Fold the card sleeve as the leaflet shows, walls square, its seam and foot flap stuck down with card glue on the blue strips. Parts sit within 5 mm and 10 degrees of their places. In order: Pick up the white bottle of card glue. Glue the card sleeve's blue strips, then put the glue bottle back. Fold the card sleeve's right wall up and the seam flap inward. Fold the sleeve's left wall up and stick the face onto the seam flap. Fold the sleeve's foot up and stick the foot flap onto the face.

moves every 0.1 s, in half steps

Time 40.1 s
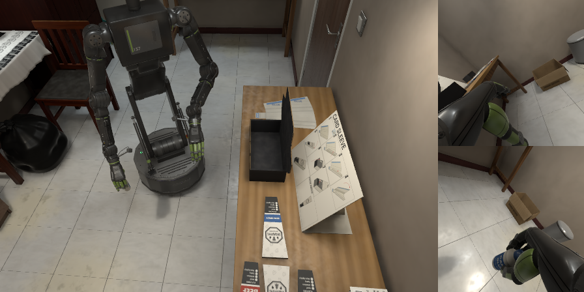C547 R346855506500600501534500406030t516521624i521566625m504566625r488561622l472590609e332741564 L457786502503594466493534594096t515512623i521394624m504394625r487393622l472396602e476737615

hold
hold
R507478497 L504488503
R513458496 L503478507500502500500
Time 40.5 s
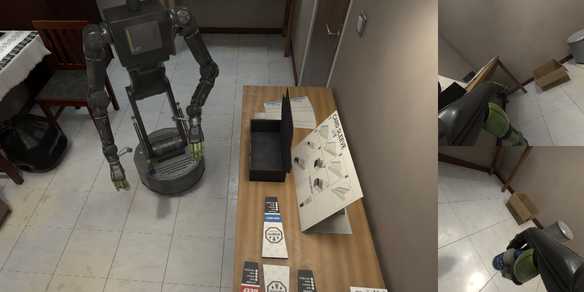C547 R347852506500600501534501406030t516521624i521566625m504566625r488561622l472590609e329741566 L457785502503594466493534594096t515512623i521394624m504394625r487393622l472396602e477736615

R519440497 L502472509500504500500
R527422495 L502470509500504500500
R536408492498500500500e433480532 L505466507500506500500
R540398493e442480526 L506458509502506500500
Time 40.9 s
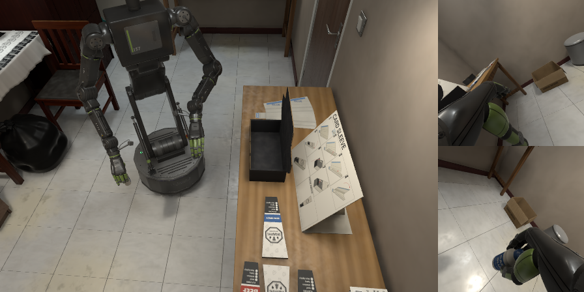C547 R353836505500600500534500406030t516521624i521566625m504566625r488561622l472590609e314738574 L458778504502594466496534594096t515512623i521394624m504394625r487393622l472396602e481734616

R540394493 L506452511502506500500
R540392491 L506448511500506500500
R540394491t500516497 L506452513500506500500
R540394491500498500500 L506452511502508500500
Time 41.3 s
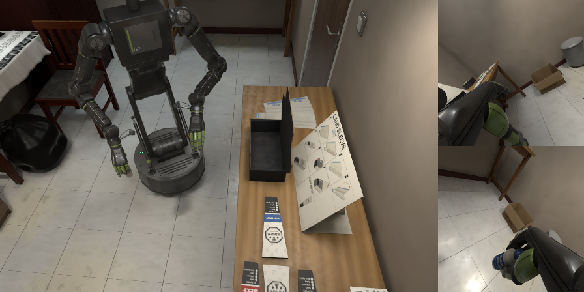C547 R360816504500600500534500406030t516521624i521566625m504566625r488561622l472590609e304733576 L459769506501594467500533594096t515512623i521394624m504394625r487393622l472396602e488731617

R540396493 L506452511502508500500
R540396491 L506452513502508500500
R542396492 L508454514502508500500
R544396492 L509456516502508500500
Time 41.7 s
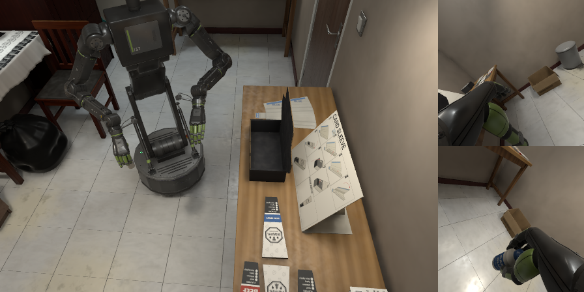C547 R370791502500600500535500406030t516521624i521566625m504566625r488561622l472590609e302731572 L461759509499595468506532595096t515512623i521394624m504394625r487393622l472396602e495725617

R544398492e509496463 L509458518502510500500
R547400490t499516497 L510462520502512500500
R549398491500498500500 L512462521502514500500
R550400491 L514468525502516500500
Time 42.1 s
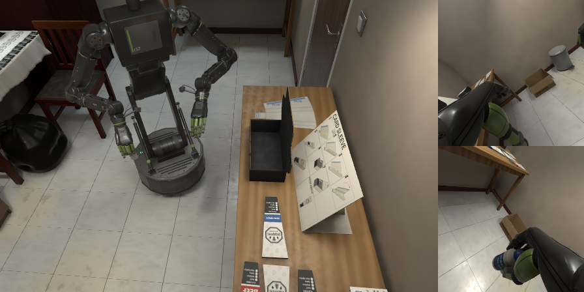C547 R379773500499600500535500406030t515521624i521566625m504566625r488561622l472590609e305731564 L463752512496595470514530594096t515512623i521394624m504394625r487393622l472396602e503719618

R550402491 L515472529502518500500
R552402491 L515474531504518499500
R552402493 L517474530504518499500
R552400491 L517476532504520501500
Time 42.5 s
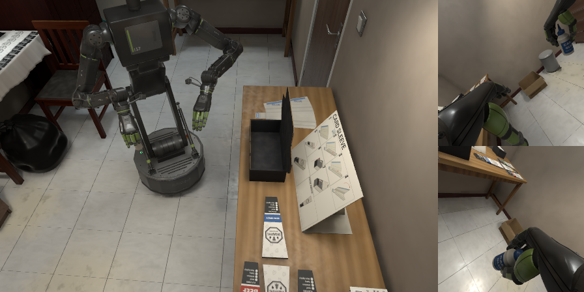C547 R391749498499600500536500407030t515521624i521566625m504566625r488561622l472590609e317732552 L466746519493596473528527592096t515512623i521394624m504394625r487393622l472396602e510710622

R552402491500498500500 L518480532504522501500e535446519
R552404491 L515484529502520500500
R549406491 L513484527502518500500
R542420494 L510486524504516501500
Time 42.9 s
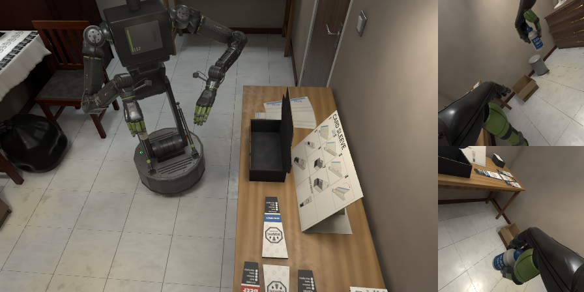C547 R403729496499600500536500407030t515521624i521566625m504566625r488561622l472590609e334729538 L470743525489597477541526587096t515512623i521394624m504394625r487393622l472396602e516700626

R529442497 L509488520504512499500
R513470498
L499496504500502500500
hold
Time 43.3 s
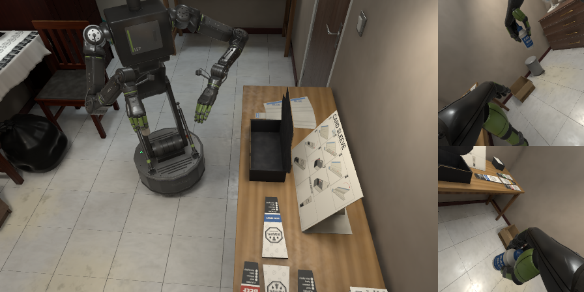C547 R406724496499600500536501407030t515521624i521566625m504566625r488561622l472590609e341726533 L471742527489597478545524586096t515512623i521394624m504394625r487393622l472396602e518697628

hold
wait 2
L496498501
hold
hold
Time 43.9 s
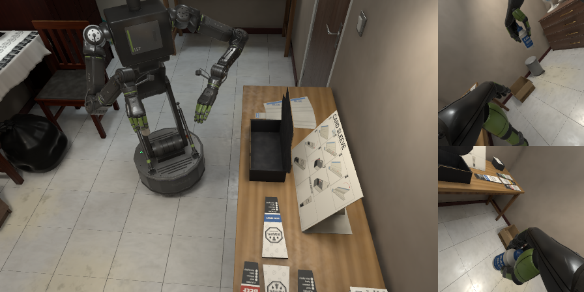C547 R405724496499600500536500407030t515521624i521566625m504566625r488561622l472590609e341726534 L471742527488597478545525586096t515512623i521394624m504394625r487393622l472396602e518697628

hold
B500501501
B502503507
B504507517
B507512528
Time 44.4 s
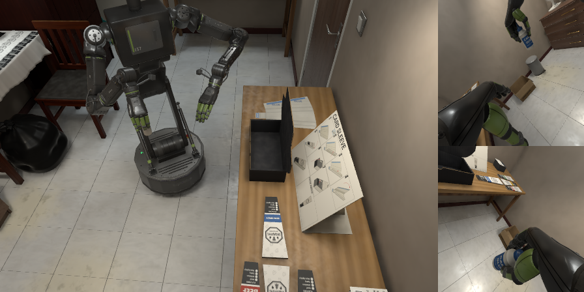C547 R409724496500600500539500408030t515521624i521566625m504566625r488561622l472590609e345726532 L473742529489597478543524587096t515512623i521394624m504394625r487393622l472396602e519697630

B509518538
B511522546
R503496505 B512526555
B513529563
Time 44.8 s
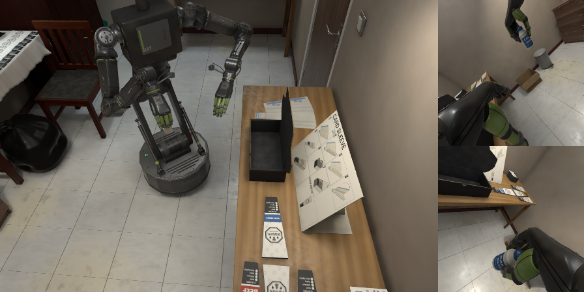C547 R436724499499600500551500414030t515521624i521566625m504566625r488561622l472590609e366726527 L495742540492597477531524592096t515512623i521394624m504394625r487393622l472396602e526697647

B515532569
B516534574
B516536578
B516537579
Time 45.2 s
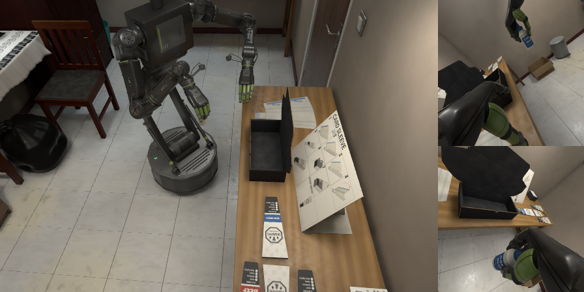C547 R476724512499600500568501427030t515521624i521566625m504566625r488561622l472590609e403726524 L525742566497597476510524596096t515512623i521394624m504394625r487393622l472396602e532697677

B517537580
B517537580
B516536577
B516534574
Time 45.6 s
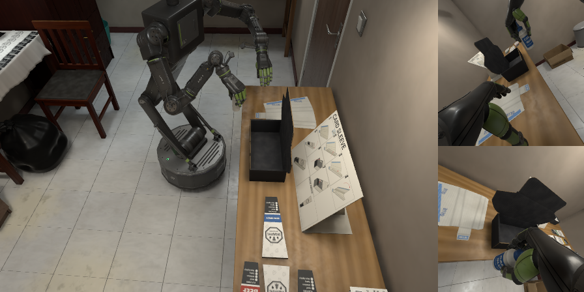C547 R516724537499600500584501445030t515521624i521566625m504566625r488561622l472590609e442726531 L551742600503597476487524596096t515512623i521394624m504394625r487393622l472396602e531697710

B515532569
B514529563
B512525556
B510521548
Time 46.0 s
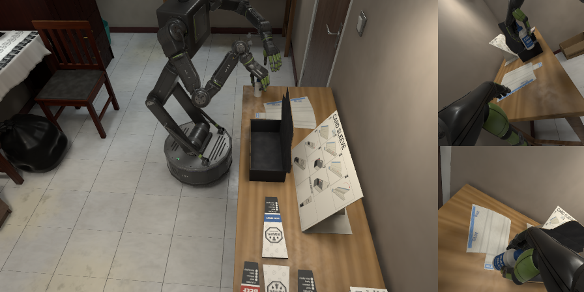C547 R543724563499600499593501462030t515521624i521566625m504566625r488561622l472590609e471726542 L566742632508597477469525592096t515512623i521394624m504394625r487393622l472396602e525697735

Rm501491496 B508517538
B507513527
B504508517
hold
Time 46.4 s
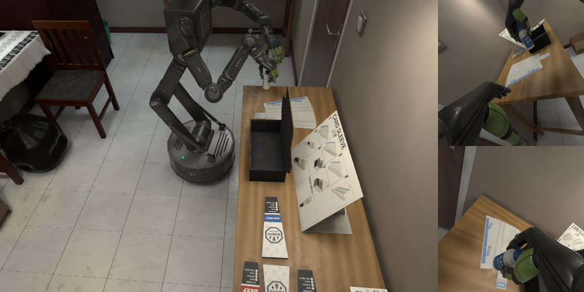C547 R554724577499600499596500471030t515520625i521566625m505566625r488561622l472590609e484726550 L570742648510597477460525588096t515512623i521394624m504394625r487393622l472396602e520697747

hold
hold
R486514499500506500500 B500500501
R474534502500514500500
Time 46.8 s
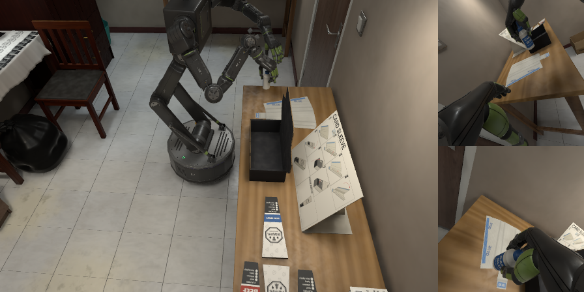C547 R553725576499600500595500469030t515520625i521566625m505566625r488561622l472590609e483727550 L570742647510597478460524589096t515512623i521394624m504394625r487393622l472396602e520697747

R460552501500522500500
R450560499502524499500
R449566497502524499500
R453566497500522500500
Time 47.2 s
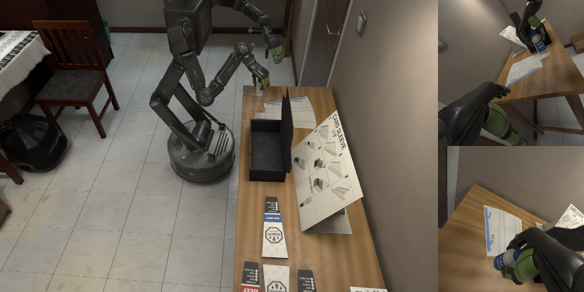C547 R544738577500600500589500454030t515520625i521566625m505566625r488561622l472590609e470734552 L570742648510597477460525588096t515512623i521394624m504394625r487393622l472396602e520697747

R470560500500516500500t501517496i500493498m500492497
R487556500500508500500
R495544498
R496530500
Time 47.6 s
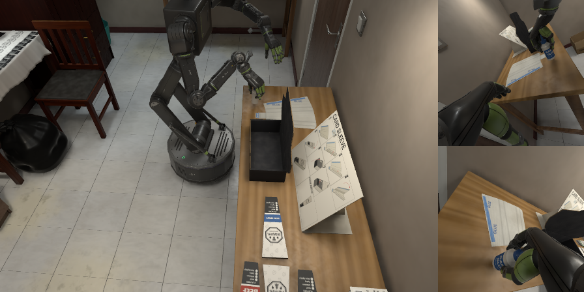C547 R540751577500600500585500447030t515520624i521566625m504566625r488561622l472590609e461737553 L570742648510597478460524588096t515512623i521394624m504394625r487393622l472396602e520698747

R497516499
R497510499
hold
hold
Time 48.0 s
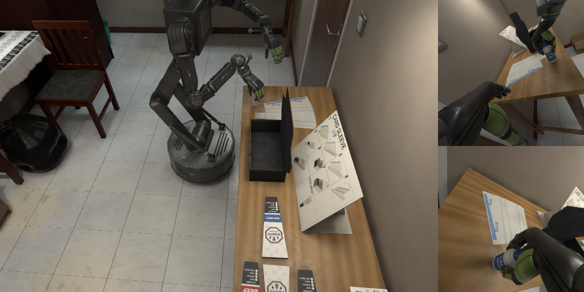C547 R540754577500600500585500447030t515520624i521566625m504566625r488561622l472590609e459737553 L570742648510597478460525588096t515512623i521394624m504394625r487393622l472396602e520697747

hold
R500498500
R498502501
R498504501
R497504499
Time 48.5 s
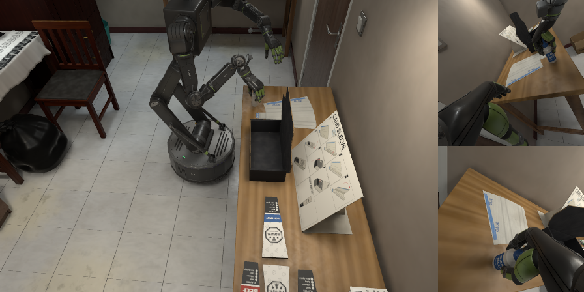C547 R540755577500600500585500447030t515520624i521566625m504566625r488561622l472590609e459737553 L570742648510597478460525588096t515512623i521394624m504394625r487393622l472396602e520697747

R497504499
R497504499
R497504499
R497498499
hold
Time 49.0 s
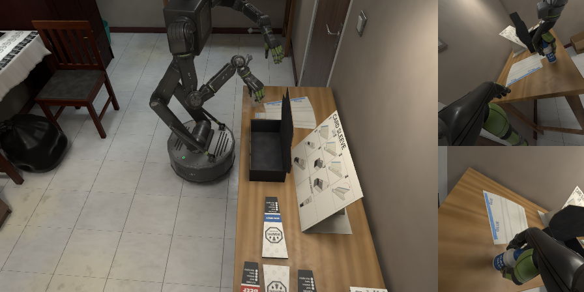C547 R540755577500600500585500447030t515521624i521566625m504566625r488561622l472590609e458737553 L570742648510597478460525588096t515512623i521394624m504394625r487393622l472396602e520697747

hold
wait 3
Rt501510498i499496499m500495498
Rt500502500i500499500m500499500
Rt500498500i500502500m500502500r500502500l500502499
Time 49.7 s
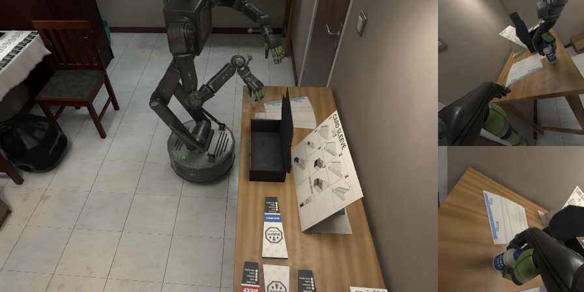C547 R540755577500600500585500447031t515520624i521567625m504566625r488561622l472590609e458737553 L570742648510597478460525588096t515512623i521394624m504394625r487393622l472396602e520697747

Rt500496500i500504500m500504500r500504500l500504499
Rt500493500i500511500m500511500r500511500l501504499
Rt500484500i500520500m500519500r499525500l499513494
Rt500489500i500516500r500522500l500509496
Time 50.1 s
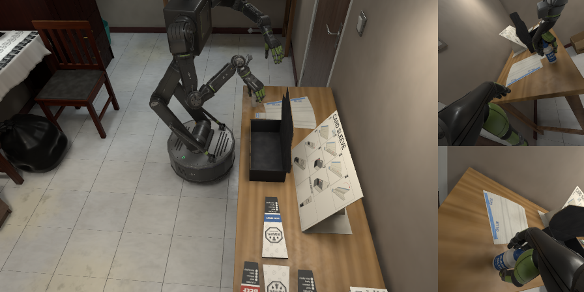C547 R540755577500600500585500447050t515512625i521578626m504577625r488573622l473595607e458737553 L570742648510597478460525588096t515512623i521394624m504394625r487393622l472396602e520697747

Rt500494500m500510500l499505498
Rl500498501
Rl500494503
Rl501493503
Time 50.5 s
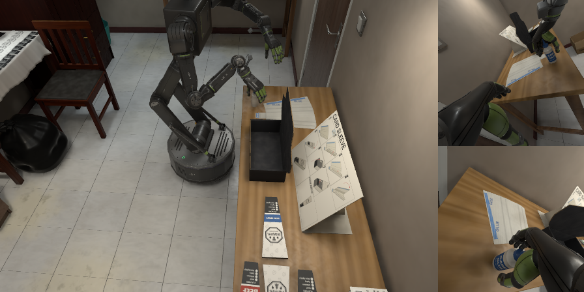C547 R540755577500600500585500447066t515506625i521587625m504587625r488587622l472598606e458737553 L570742648510597478460524588096t515512623i521394624m504394625r487393622l472396602e520697747

Rl500492503
hold
Rl500497501
R497498499505500497500
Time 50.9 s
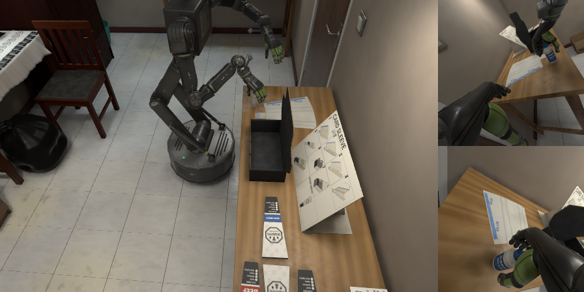C547 R540755577500600500585500447066t515506625i521587625m504587625r488587622l472590609e458737553 L570742648510597478460524588096t515512623i521394624m504394625r487393622l472396602e520697747

R496496497515500490500
R495494494525502483500
R494494492535502477500
R491494491544500472500
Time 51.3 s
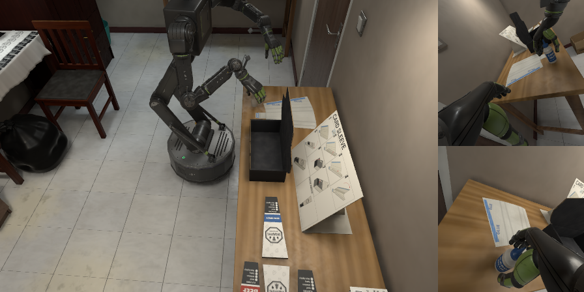C547 R540754577511598518585500447066t515506625i521587625m504587625r488587622l472590609e449737551 L570742648510597478460525588096t515512623i521394624m504394625r487393622l472396602e520697747

R491494491546500471500
R492496493546502471500
R493500495546502471500
R492502493545500470500
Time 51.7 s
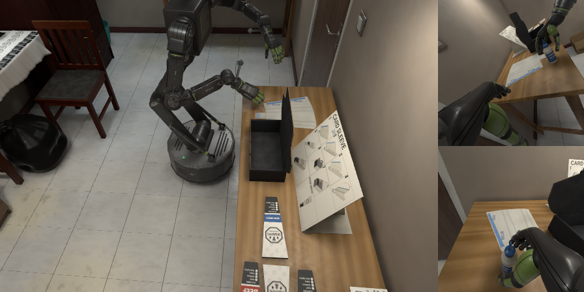C547 R539754577530582549585501447066t515506625i521587625m504587625r488587622l472590609e431734548 L570742648510597478460524588096t515512623i521394624m504394625r487393622l472396602e520698747

R495504494545500470500
R495506494545500470500
R494508497545500470500
R495508498544502472500
